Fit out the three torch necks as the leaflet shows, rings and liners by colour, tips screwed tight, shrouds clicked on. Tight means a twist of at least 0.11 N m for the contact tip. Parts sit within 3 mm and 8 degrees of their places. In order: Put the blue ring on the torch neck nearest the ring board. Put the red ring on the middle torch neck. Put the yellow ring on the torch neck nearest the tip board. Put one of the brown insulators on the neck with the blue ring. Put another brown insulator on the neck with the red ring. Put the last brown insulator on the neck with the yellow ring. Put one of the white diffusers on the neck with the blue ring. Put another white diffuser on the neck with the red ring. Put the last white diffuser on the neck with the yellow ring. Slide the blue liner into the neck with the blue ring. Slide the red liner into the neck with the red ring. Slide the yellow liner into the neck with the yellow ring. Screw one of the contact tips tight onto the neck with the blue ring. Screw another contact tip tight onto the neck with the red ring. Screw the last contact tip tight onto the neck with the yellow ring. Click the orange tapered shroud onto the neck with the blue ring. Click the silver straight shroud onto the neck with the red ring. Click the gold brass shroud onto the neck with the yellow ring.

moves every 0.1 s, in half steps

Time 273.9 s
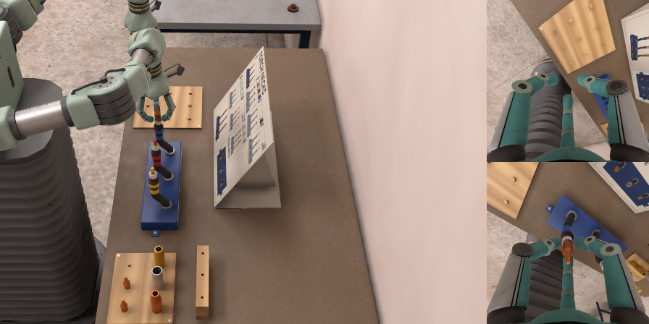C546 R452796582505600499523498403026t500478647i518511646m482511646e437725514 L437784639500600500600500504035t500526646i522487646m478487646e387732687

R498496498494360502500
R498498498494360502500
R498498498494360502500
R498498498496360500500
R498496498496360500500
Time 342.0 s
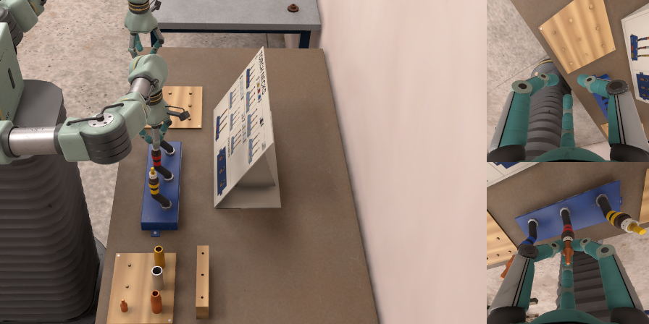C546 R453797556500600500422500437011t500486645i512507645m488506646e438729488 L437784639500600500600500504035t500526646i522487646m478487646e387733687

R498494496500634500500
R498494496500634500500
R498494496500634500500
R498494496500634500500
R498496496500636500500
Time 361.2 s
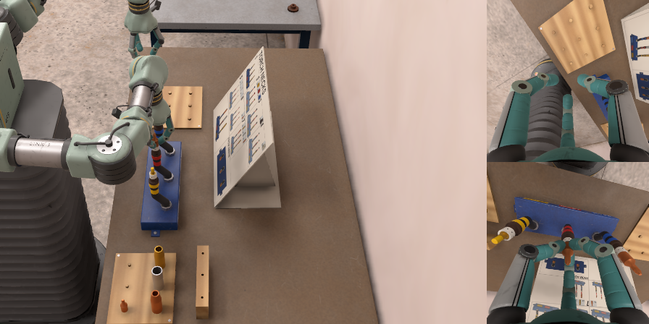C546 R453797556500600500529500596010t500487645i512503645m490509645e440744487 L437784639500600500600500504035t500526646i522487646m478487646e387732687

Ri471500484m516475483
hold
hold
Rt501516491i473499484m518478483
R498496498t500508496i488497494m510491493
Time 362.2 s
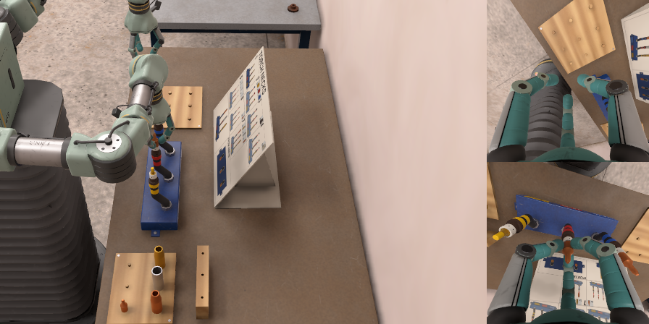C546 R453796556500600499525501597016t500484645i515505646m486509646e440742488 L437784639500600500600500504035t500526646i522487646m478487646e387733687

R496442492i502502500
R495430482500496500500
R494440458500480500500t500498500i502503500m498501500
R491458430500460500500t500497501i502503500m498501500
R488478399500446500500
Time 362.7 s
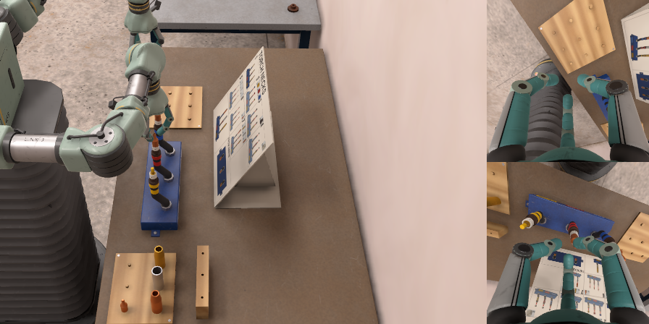C546 R452785551500600499516501599023t500480645i517509646m483511646e438734482 L437784639500600500600500504035t500526646i522487646m478487646e387732687

R485490377500440500500t500498501i502502501m498500501
R483496365500438500500
R481500361500438500500
R481508363500438500500
R481520365500438502500
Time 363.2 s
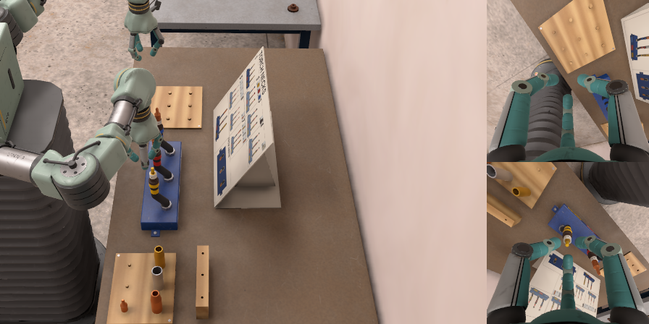C546 R450784524501600500471500596027t500479646i519511647m481511647e429731457 L437784638500600500600500504035t500526646i522487646m478487646e387733687

R483538369500438502500
R485554373500438502500
R485566377500438500500
R485570381500436500500
R484572383500436500500
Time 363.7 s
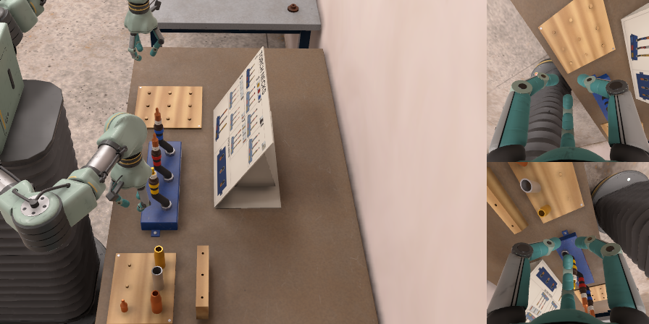C546 R447794500500600500436500577027t500479646i519511647m481511647e414736435 L437784639500600500600500504035t500526646i522487646m478487646e387733687

R484572383500438500500
R484572383500438498500
R484572383500438498500
R486574383498436498500
R486572385498436500500
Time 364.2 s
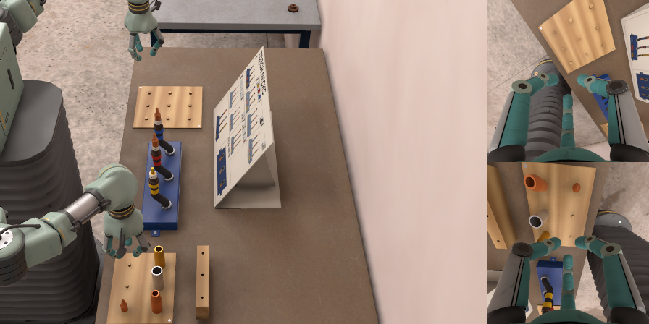C546 R444811473500600501407500536027t500479646i519511647m481511647e397743421 L437784638500600500600500504035t500526646i522487646m478487646e387733687

R486568391498438500500
R486562401500440500500
R489556426500446498500
R492546452500456498500
R495530476500472498500
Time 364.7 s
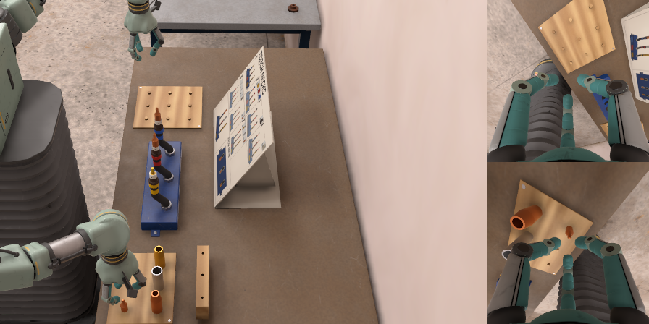C546 R442825454500600501400500495027t500479646i519511647m481511647e386747415 L437783638500600500600500504035t500526646i522487646m478487646e387733687

R498512490500486500500
R498502498
hold
hold
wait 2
R500496504
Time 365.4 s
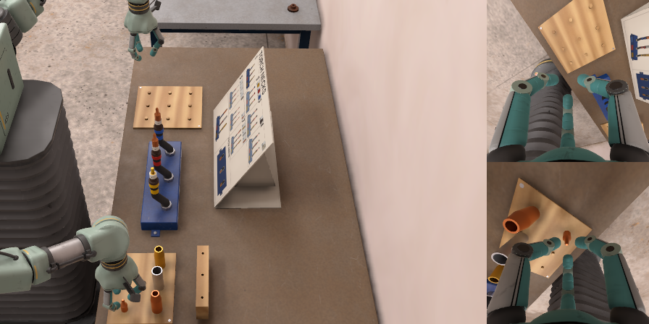C546 R442827453500600501401500489027t500479646i519511647m481511647e385748415 L437784638500600500600500504035t500526646i522487646m478487646e387733687

hold
hold
hold
hold
R498510500
R498524500
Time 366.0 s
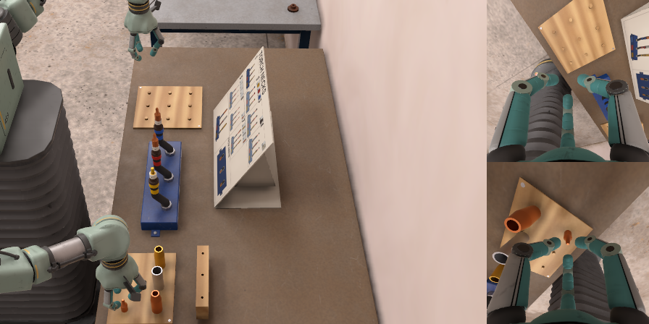C546 R442827453500600501401500489027t500479646i519511647m481511647e386748415 L437784638500600500600500504035t500526646i522487646m478487646e387733687

R498540500
R498546500
R498546500
R498540502e518508509
R498526502e514504507
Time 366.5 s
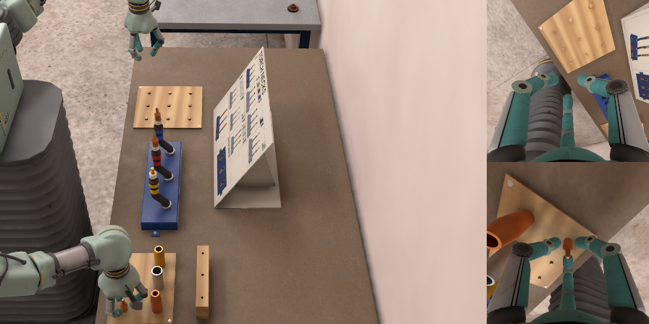C546 R442837453500600501401500489027t500479646i519511647m481511647e388751416 L437784638500600500600500504035t500526646i522487646m478487646e387733687

R498510502498498498500
R498502500
hold
R498496500500500500500
hold
Rt500504500i496498500m505497500
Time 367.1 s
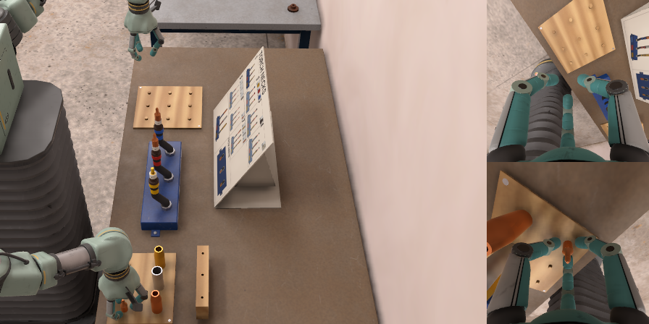C546 R442838453500600500401500489027t500479646i519511647m481511647e388751416 L437784638500600500600500504035t500526646i522487646m478487646e387733687

hold
Rt500504500i495498500m505497500
Rt500504501i495498500m505497500
Rt500504501i495498500
Rt500503500i498499500m501499499
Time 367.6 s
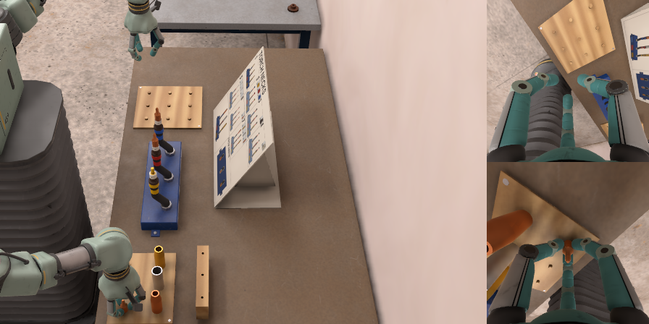C546 R442838453500600500401500489014t500484648i513508647m487508648e388751416 L437784638500600500600500504035t500526646i522487646m478487646e387733687

Rt500503498i495497498m506497497
Rt500506496i491495495m510494494
Rt500507496i490494494m511494494
hold
Ri490494494
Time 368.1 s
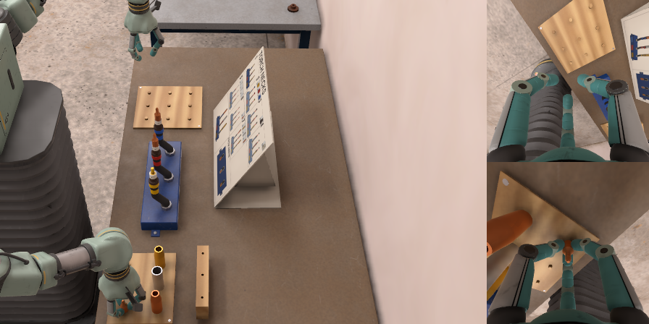C546 R442838453500600500401500489012t500485646i512507646m488506646e388751416 L437784638500600500600500504035t500526646i522487646m478487646e387733687

hold
Rt500507496m511495494
hold
R500494500t500508496i489494494
R498480502i489493493
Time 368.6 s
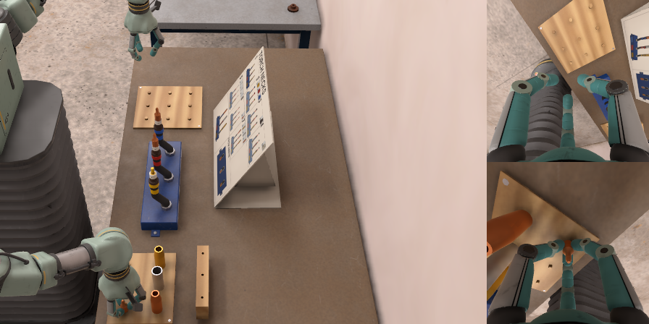C546 R442838453500600500401500489012t500486646i512507646m488506646e388751416 L437784638500600500600500504035t500526646i522487646m478487646e387733687

R500460506500496500500m512494494
R501444522500480500500i488493493
R506436544500460500500
R509430572500440500500t500509496
R514424595500428500500
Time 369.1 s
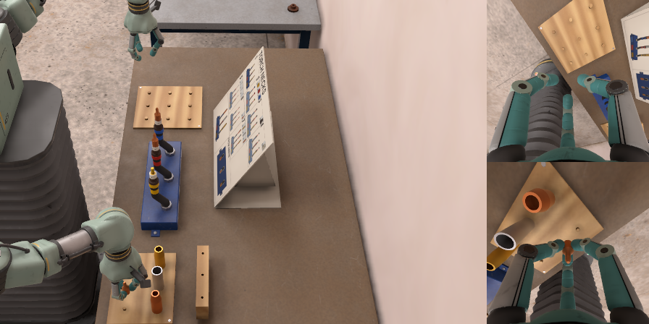C546 R443826461500600500406500465012t500486646i512507646m489506646e390747417 L437783638500600500600500504035t500526646i522487646m478487646e387733687

R516420609500422500500i487493493m513494493
R516416615500422500500
R516416615500422500500
R516416615500422500500
R516416615500420500500e579440575
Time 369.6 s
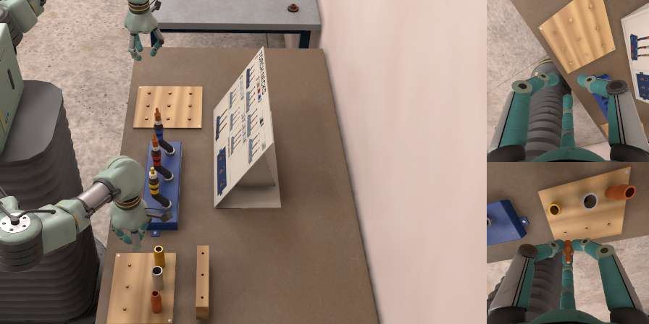C546 R448809485500600500440500420011t500486646i512507646m489506646e405738427 L437784638500600500600500504035t500526646i522487646m478487646e387733687

R516416615500420500500
R516418613500422500500
R516420615500422500500
R516426617500422500500
R517434621500420500500
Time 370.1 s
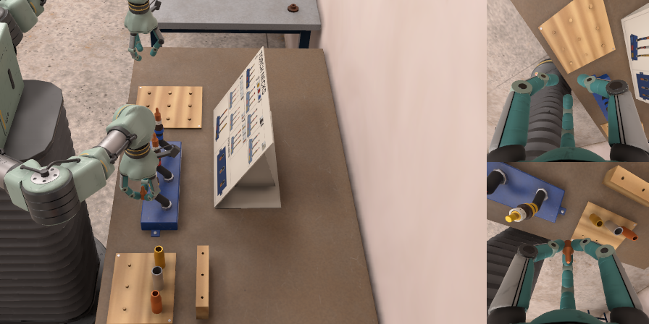C546 R451793510500600500494500400011t500486646i512507646m489506646e420725445 L437784639500600500600500504035t500526646i522487646m478487646e387733687

R517452621500420500500
R516470613502422500500
R511490590502432500500
R508502562502446500500
R503506532500466500500i487492492m513495493
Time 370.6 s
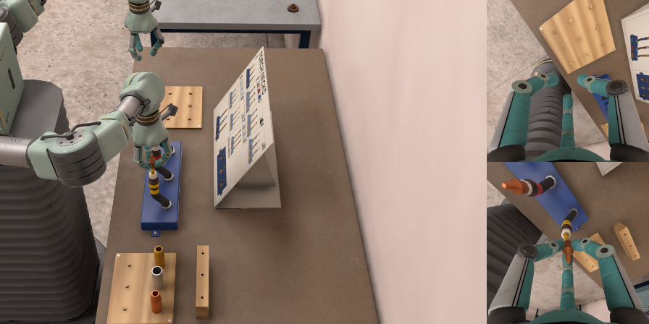C546 R454789529500600500540500408011t500486646i512507646m489506646e429720464 L437784639500600500600500504035t500526646i522487646m478487646e387733687

hold
hold
hold
hold
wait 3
R498498496
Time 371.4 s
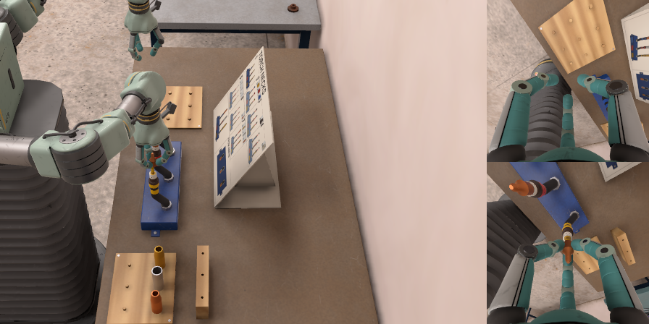C546 R455790531500600500546500411011t500486646i512507646m489506646e430720465 L437784639500600500600500504035t500526646i522487646m478487646e387733687

hold
hold
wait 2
R496502496500492500500
R492506494500484500500
R492508492500464500500
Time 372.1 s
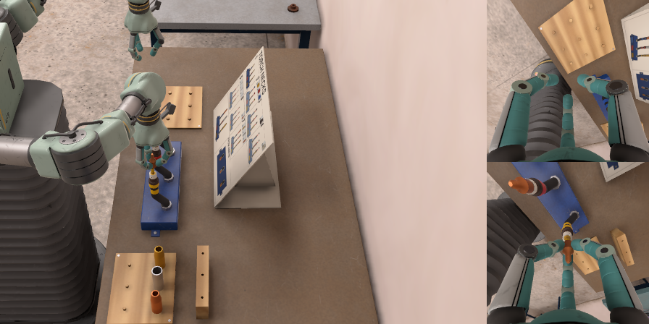C546 R455790530500600500549500413011t500486646i512507646m489506646e430720465 L437784639500600500600500504035t500526646i522487646m478487646e387733687

R494508494502436500500
R498510496502406500500
R500510498500384500500
R500510498500372500500
R500508500500366500500
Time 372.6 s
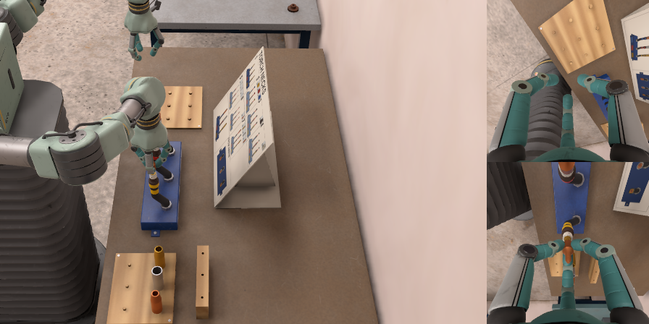C546 R454793530500600500592500461011t500486646i512507646m489506646e430720465 L437784639500600500600500504035t500526646i522487646m478487646e387733687

R500508500500372500500
R498506498500386500500
R498502498500418500500
R498502498500458500500
R498500498500500500500
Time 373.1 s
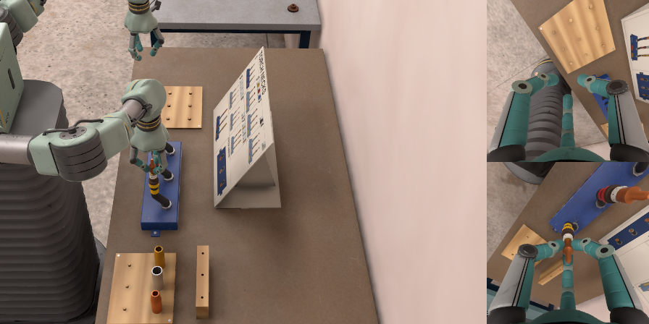C546 R455794530500600500595500532011t500486646i512507646m489506646e430719466 L437784639500600500600500504035t500526646i522487646m478487646e387733687

R498500498500536500500
R496500498500564500500
R496502498500586500500
R496502496500602500500
R496502496500614498500
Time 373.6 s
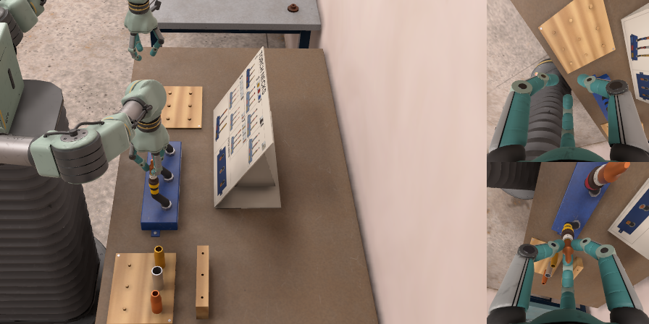C546 R454795530500600500600500496011t500486646i512507646m489506646e430720466 L437784639500600500600500504035t500526646i522487646m478487646e387733687

R496500498500622498500
R496500498500626498500
R496500498500630500500
R496502500502634500500
R496500500500636500500
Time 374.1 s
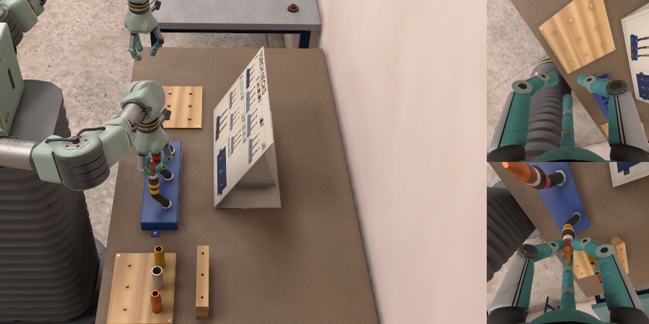C546 R454796530500600500559500420011t500485646i513506646m489506646e431724464 L437784639500600500600500504035t500526646i522487646m478487646e387733687

R496500500500636500500
R496500500500634500500
R498500500500636500500
R498500500500636500500
R498500500500636500500
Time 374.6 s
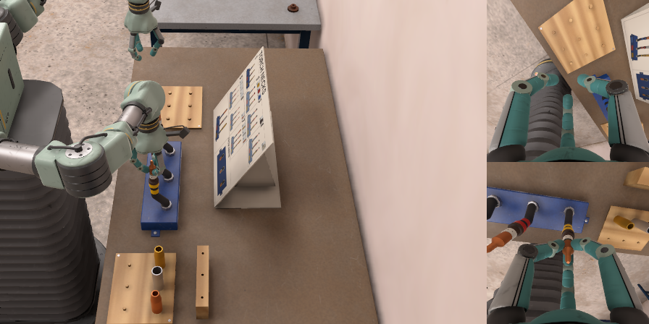C546 R454796530500600500457500410011t500486646i513506646m489507646e431728464 L437784639500600500600500504035t500526646i522487646m478487646e387733687

R498500500500636500500i485493492m512494494
R498500502500636500500
R500500500500636500500
R500500500500636500500
R500500500500636500500
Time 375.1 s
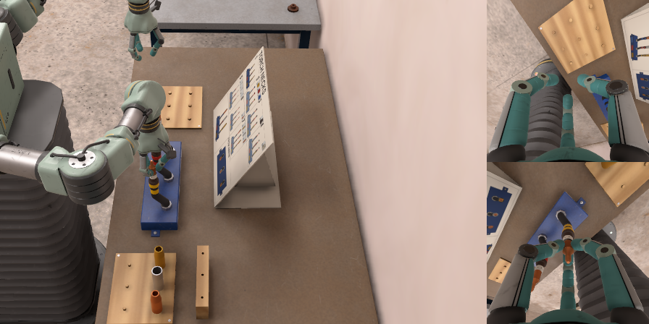C546 R454796530500600500401500487011t500486646i513507646m490507646e432733463 L437784639500600500600500504035t500526646i522487646m478487646e387733687

R500500500500636500500
R500500500500634500500
R500500500500634500500
R500500500500636500500
R500500498500636500500
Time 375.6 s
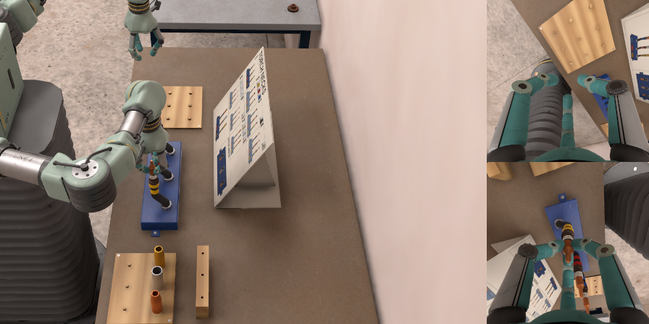C546 R454796530500600500434500575011t500486646i513507646m490506646e433739463 L437784639500600500600500504035t500526646i522487646m478487646e387733687

R500500498500636500500
R500500498500636500500t501508496i484494491m510494494
R500500498500636500500
R500500498500636500500
R500500498500612500500
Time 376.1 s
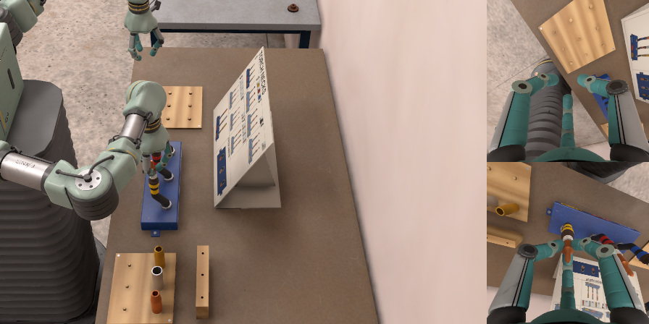C546 R455796530500600500526500596011t500485646i513507646m489506646e433746464 L437784639500600500600500504035t500526646i522487646m478487646e387733687

R500500498500570500500
hold
hold
hold
hold
